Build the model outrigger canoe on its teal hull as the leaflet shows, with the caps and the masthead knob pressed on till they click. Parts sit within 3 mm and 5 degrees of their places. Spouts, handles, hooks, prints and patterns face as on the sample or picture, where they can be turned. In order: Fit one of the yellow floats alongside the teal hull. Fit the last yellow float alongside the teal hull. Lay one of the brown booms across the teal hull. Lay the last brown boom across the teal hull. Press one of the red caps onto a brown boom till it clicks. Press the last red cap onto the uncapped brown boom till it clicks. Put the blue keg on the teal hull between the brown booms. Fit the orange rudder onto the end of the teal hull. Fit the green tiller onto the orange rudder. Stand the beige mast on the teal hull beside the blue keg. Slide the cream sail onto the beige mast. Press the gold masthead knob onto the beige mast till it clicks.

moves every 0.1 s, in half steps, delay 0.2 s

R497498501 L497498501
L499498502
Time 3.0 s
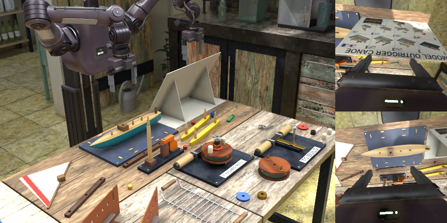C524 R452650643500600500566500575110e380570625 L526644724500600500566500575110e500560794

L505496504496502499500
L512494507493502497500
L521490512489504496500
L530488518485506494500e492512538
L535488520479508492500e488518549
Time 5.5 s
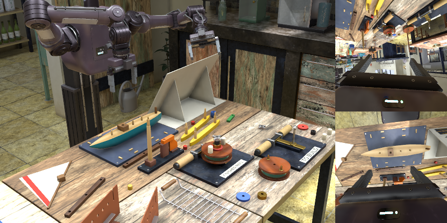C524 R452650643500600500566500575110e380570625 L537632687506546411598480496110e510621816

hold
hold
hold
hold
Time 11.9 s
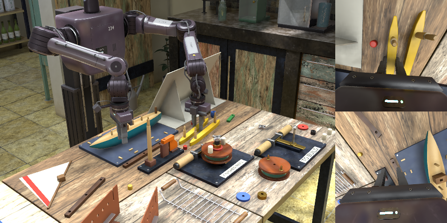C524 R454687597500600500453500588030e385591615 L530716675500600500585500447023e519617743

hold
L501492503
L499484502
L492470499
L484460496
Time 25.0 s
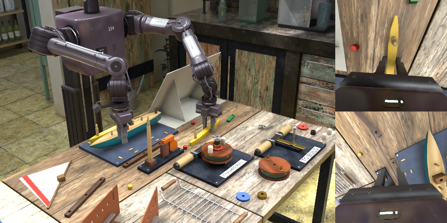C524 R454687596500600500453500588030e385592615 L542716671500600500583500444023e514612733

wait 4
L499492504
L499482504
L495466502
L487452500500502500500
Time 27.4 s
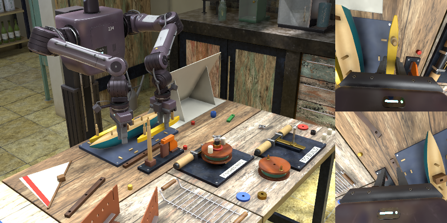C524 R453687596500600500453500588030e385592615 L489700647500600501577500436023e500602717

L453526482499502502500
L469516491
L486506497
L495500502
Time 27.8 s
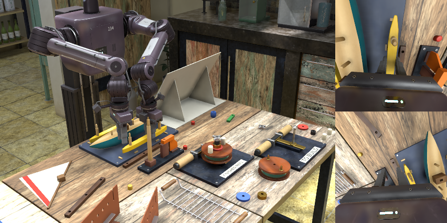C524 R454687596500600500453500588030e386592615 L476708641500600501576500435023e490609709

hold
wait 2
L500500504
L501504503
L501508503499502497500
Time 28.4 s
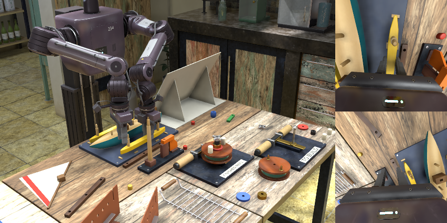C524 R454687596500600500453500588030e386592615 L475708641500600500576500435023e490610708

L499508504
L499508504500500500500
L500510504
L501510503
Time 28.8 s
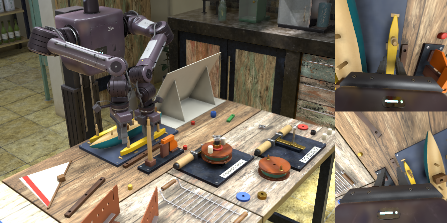C524 R454687596500600500453500588030e386592615 L475710641501600500575500434023e489611708

L500510504
L499498502500500500500
L500496504
L499498502501500498500
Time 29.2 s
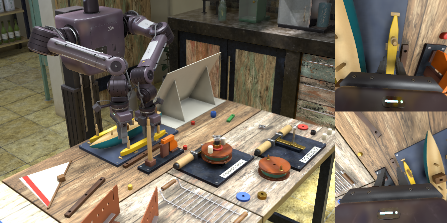C524 R454687597500600500453500588030e386592615 L475711641499600499575500434023e490612709

hold
hold
L500496506500500500500
hold
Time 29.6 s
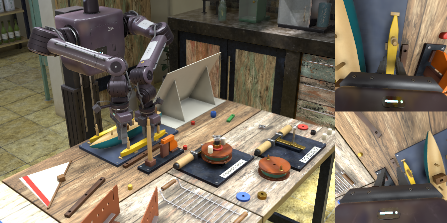C524 R453687596500600500453500588030e386592615 L475711641500600500575500434023e490612708

L498500506501500498500
L497502507503500499500
L497502507
hold
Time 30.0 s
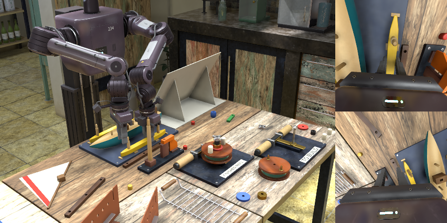C524 R454687596500600500453500588030e386592615 L475711641501600500576499435023e489612708

hold
L499500504
L501500503
L504500501
hold
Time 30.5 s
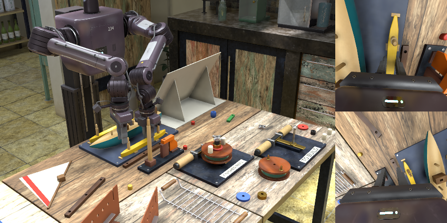C524 R454687597500600500453500588030e386592615 L475712641501600501576500434023e489612708

hold
hold
L498500506
L498502506
L498504506
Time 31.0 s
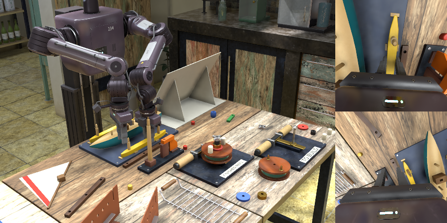C524 R454687596500600500453500588030e386592615 L476712641501600501575500434023e488612707

L500504504
hold
hold
hold
hold
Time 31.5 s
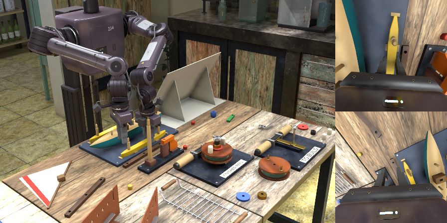C524 R453687597500600500453500588030e386592615 L475712641500600500575500434023e489613708

L500500504501500498515
L500498504
hold
hold
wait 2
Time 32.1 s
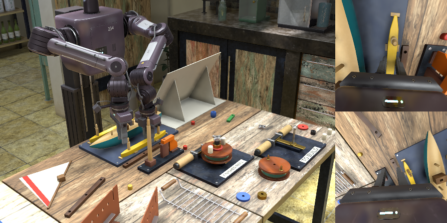C524 R454687596500600500453500588030e386592615 L476712641501600501575500434036e489612708

hold
hold
R490508503500494500500 L500490504
R484522503500486500500 L500480504500500500503
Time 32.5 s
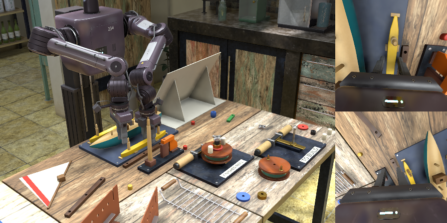C524 R454687596500600500453500588030e386592615 L475712641501600501575500434038e489612708

R482542502500476500500 L500468504
R488558504500468500500e505538491 L502454507
R499564504500464500500e512554490 L509436510500502500500
R507562503498464499500e524550494 L518422515500506500500
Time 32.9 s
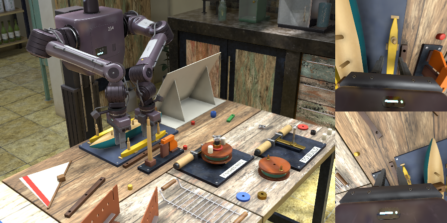C524 R450696597500600500438500579030e384596614 L476706641501600501575500434041e490608709

R513546505498472499500 L530416522499512502500
R517528506500482500500 L543420529499516502500e522434532
R511512504 L558436534500522500500e520438533
L573458538500528500500e525460535
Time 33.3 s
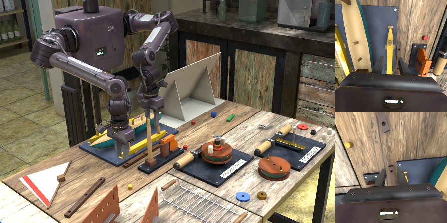C524 R453707597500600500423500564030e389603613 L482689645501600500570500428041e496596715

L587484541502536501500e529478537
L596502545502542501500e535496539
L591516553500542500500
L580530564500542500500
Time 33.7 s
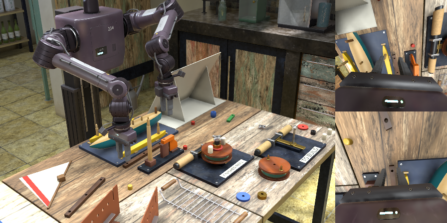C524 R453707597500600500423500563030e389603613 L501684654501600501548500412041e503589725

L565538576500544500500
L552546584500544500500
L543552589499544502500
L539556589499542502500e541532567
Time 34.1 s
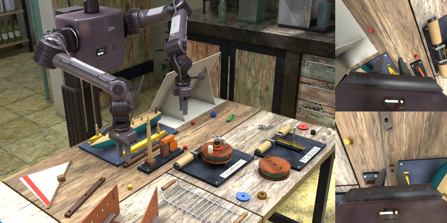C524 R454707597500600500423500563030e389603613 L515691667500600501521501402041e510590734

L534552581498538499500e537542561
L527542570500532500500e527536553
L520528550500524500500e516524536
L511518532500514500500
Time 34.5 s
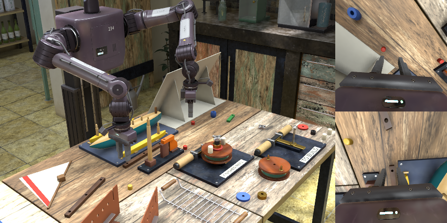C524 R454707597500600500423500563030e389603613 L523702685500600500491500400041e519595749

L505506515500506500500
L500502506
hold
hold
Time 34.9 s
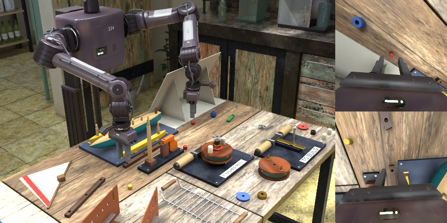C524 R454707597500600500423500563030e389603613 L525706691499600500482500402041e522598756

L499498502
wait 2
R499502502
R500508500498498499500
R500516500
R500522500
R502522501
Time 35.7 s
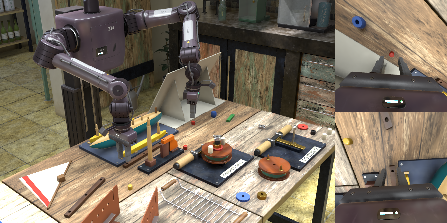C524 R454709597500600500422500563030e389604613 L525706691499600500482500402041e522598755

R501518503
R499516502
R500512500
R503506497
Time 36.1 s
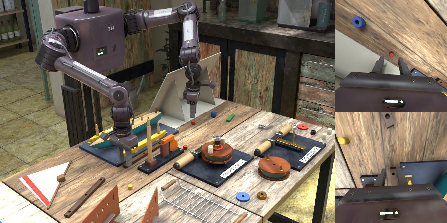C524 R454714596500600500422500563030e391607613 L525706691499600500482500402041e522598755

R508504495
R512502492
R514498490
R515496489
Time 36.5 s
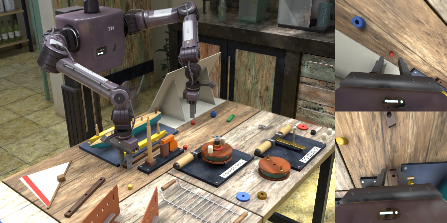C524 R455715595500600500422500563030e393608614 L525706691499600500482500402041e522598755

R514498490e520518503
R508498495
R503500497
R503498499
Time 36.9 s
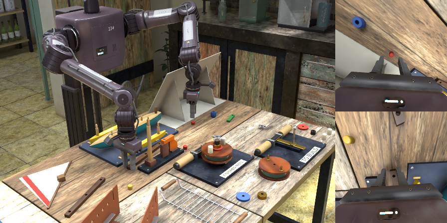C524 R459715593500600500422500563030e396610615 L525706691499600500482500402041e522598755

hold
hold
hold
hold
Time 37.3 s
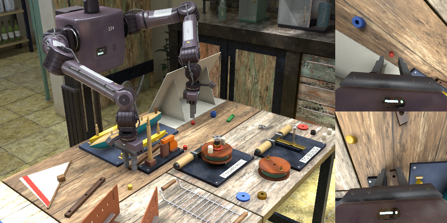C524 R460715592500600500422500563030e397610615 L525706691499600500482500402041e522598755

R497490503
R494480504500500500496
R492468505
R483454506
R465440513500498500500
R455430517
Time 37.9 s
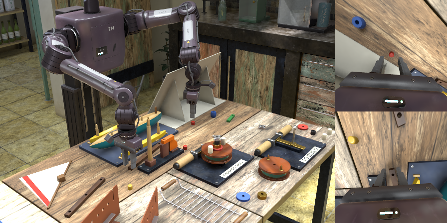C524 R459712592500600499422500563030e395608614 L525706691499600500482500402041e522598756

R454430525500498500500
R463434535502496501500
R492444548502494501500e488472504
R524454560500494500500
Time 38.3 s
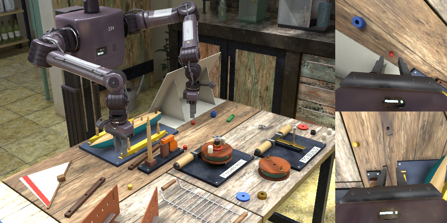C524 R449696597501600499421501561026e380600613 L525706691499600500482500402041e522598755

R552462573499492502500
R572470581502490501500e575470516
R574484575502490501500e584472521
R567502561500492500500e578490521
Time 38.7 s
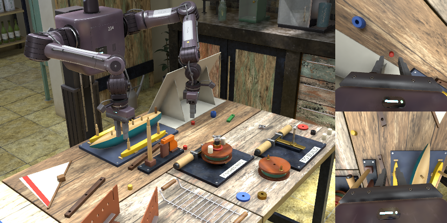C524 R456686610500600500418501557026e388594615 L525706691499600500482500402041e522598755

R555530542500494500500
R543556523
R531572503501498498500
R520574493501496498500
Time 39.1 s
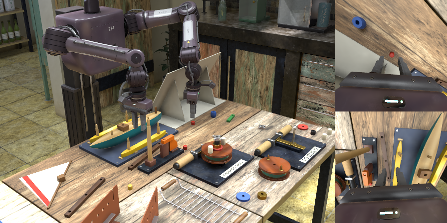C524 R470690622500600500415500552026e402596618 L525706691499600500482500402041e522598755

R510556491
R506536496
R503516499
hold
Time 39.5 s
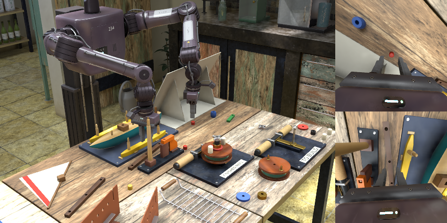C524 R475704621500600500414500551026e407603619 L525706691499600500482500402041e522598756

hold
hold
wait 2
R497502501
R497508501
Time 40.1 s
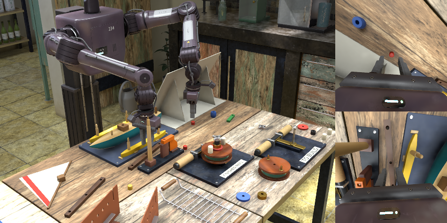C524 R475705621500600500414500551026e407603619 L525706691499600500482500402041e522598756

R499516502
R499522502
R497524501499502502500
R497522501
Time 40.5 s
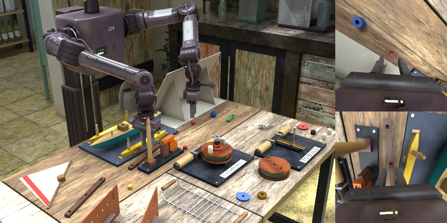C524 R475708621500600500414500551026e408604619 L525706691499600500482500402041e522598756

R497520501
R497518501
R499514502
R499512502
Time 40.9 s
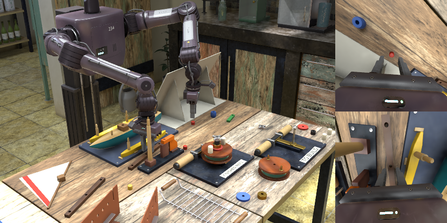C524 R475713620499600500414499551026e410607620 L525706691499600500482500402041e522598756

R497508501
R497504501
hold
hold
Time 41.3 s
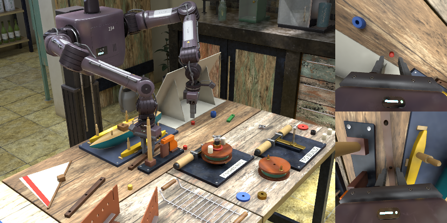C524 R475716621499600500414499551026e410609620 L525706691499600500482500402041e522598756

R497498501498500499474
hold
hold
hold
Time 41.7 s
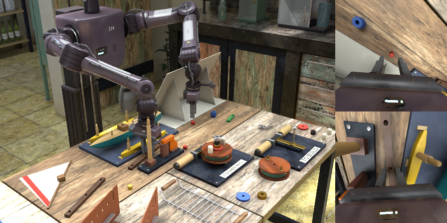C524 R475716621500600499414500551026e410609620 L525706691499600500482500402041e522598756

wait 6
R498498499
hold
hold
hold
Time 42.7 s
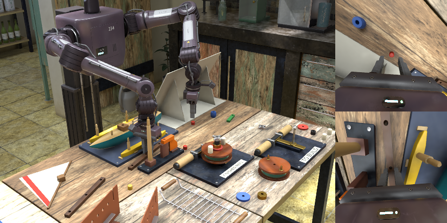C524 R475716620500600499414500551016e410609620 L525706691499600500482500402041e522598756

R497492501
R497482501
R497468503500498500500
R492454504500494500500
R485438507500486500500
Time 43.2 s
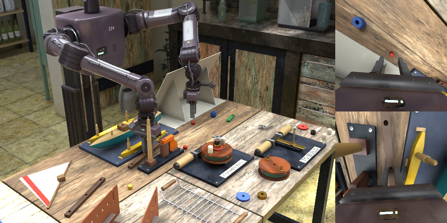C524 R475714620500600499414500551016e410608620 L525706691499600500482500402041e522598756

R472424511502476501500
R460412515502464501500
R451408522500454500500
R448412532500448500500e451444499
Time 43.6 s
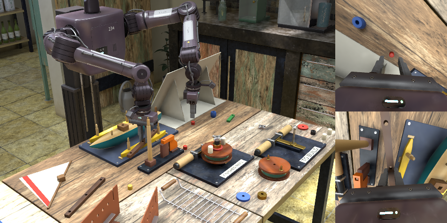C524 R471699622500600500408500538016e404601618 L525706691499600500482500402041e522598756

R451418546502444501500
R462434562499442502500
R473456577499442502500
R488484589501444503500
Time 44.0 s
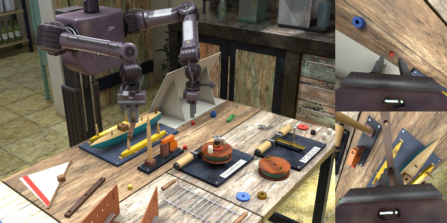C524 R460680630501600500400501499016e392589617 L525706691499600500482500402041e522598755

R502510597502444501500
R513532601500444500500e564502518
R518546599500444500500e576506524
R520546589501450498500e574512526
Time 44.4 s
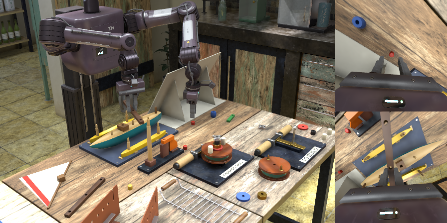C524 R459679649500600500410500456016e394585619 L525706691499600500482500402041e522598755

R515540574501458498500e564514524
R510528553501470498500
R504518534500482500500
R501508515500492500500
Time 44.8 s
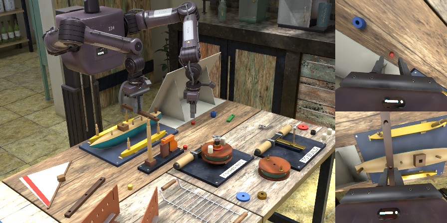C524 R463689667500600500431500428016e410587625 L525706691499600500482500402041e522598755

hold
hold
R497498501
hold
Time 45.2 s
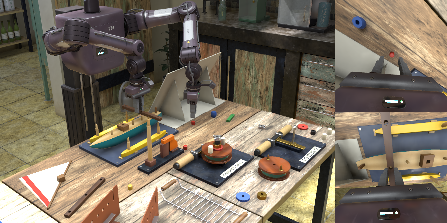C524 R464690670500600500435500424016e414588627 L525706691499600500482500402041e522598755

hold
hold
R498502499
R500506500
R499508502
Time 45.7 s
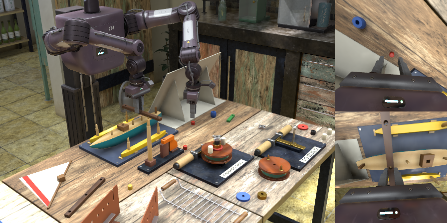C524 R464691670500600500435500424016e414588627 L525706691499600500482500402041e522598755

R497510501
R497510501
R497510501
R497510501
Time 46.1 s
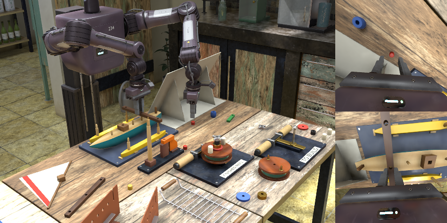C524 R464693670500600500435500424016e415589627 L525706691499600500482500402041e522598755

R497510501
R497510501
R497510501
R497510501
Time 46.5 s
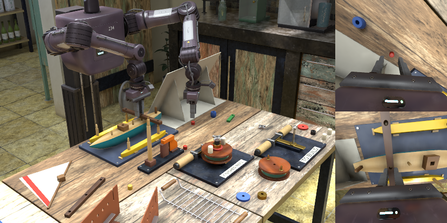C524 R464696671500600500435500424016e416591627 L525706691499600500482500402041e522598755

R498510499
R498510499
R497510501
R497506501
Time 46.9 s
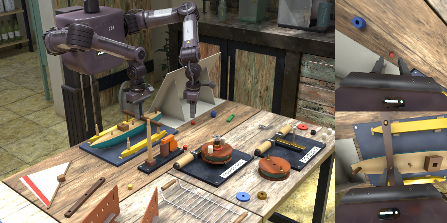C524 R464698671500600500435500424016e416593627 L525706691499600500482500402041e522598755

hold
hold
R499500502500500500514
hold
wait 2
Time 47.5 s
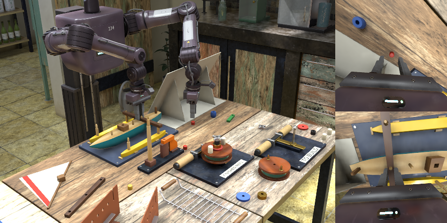C524 R464699671500600500435500424016e417593627 L525706691499600500482500402041e522598755

hold
hold
hold
R498490499
R496482499500500500509
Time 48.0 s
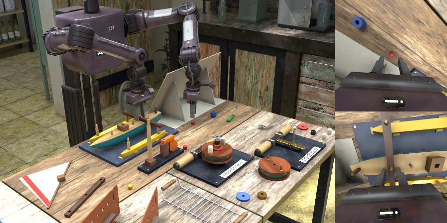C524 R464699671500600500435500424030e417593627 L525706691499600500482500402041e522598755

R496472499
R494462493
R491450479500502500500
R486444463501506498500e454468487
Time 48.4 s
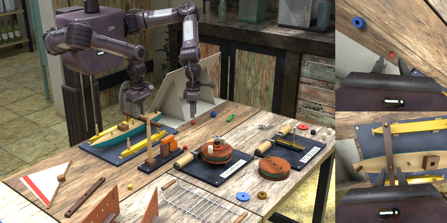C524 R464693670500600500435500424036e414590626 L525706691499600500482500402041e522598755

R477450442500512500500e438472479
R471462425500518500500e432484477
R468476409502524501500e426496474
R465488399500528500500
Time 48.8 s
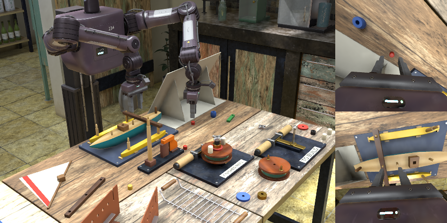C524 R460683660501600500430500429039e405585623 L525706691499600500482500402041e522598755

R464494397500532500500
R464498397500534500500
R462502396499534502500
R464508397499534502500e456512492
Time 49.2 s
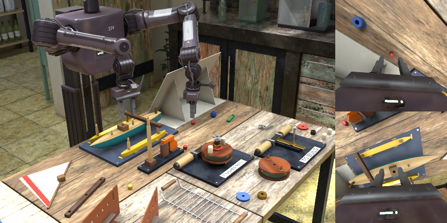C524 R453681638501600501416501446039e388586618 L525706691499600500482500402041e522598755

R465516399500532500500e463514495
R466522402498534499500e472520494
R466528402497534501500e483522494
R466534404499534502500e494522493
